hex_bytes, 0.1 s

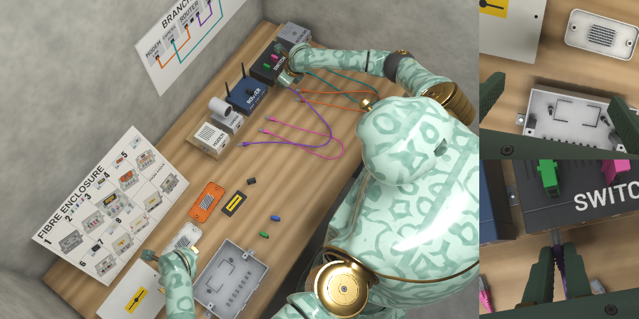R 11 1241 921, -34 91 24, 58 0 82, 12. L -297 1145 233, -22 96 16, 59 0 81, 110. Base. Camera 1303, -10 89 44, 99 11 0

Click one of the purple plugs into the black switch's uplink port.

8237FE813800800800FFF800800800800800800000800800800
